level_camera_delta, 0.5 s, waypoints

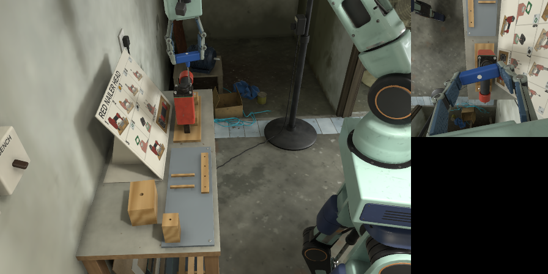R -76 454 943, 0 100 1, -96 0 -27, 75. Base. Camera 783, -3 64 77, 100 4 0

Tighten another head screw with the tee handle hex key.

R500500499500466500490 B500500500
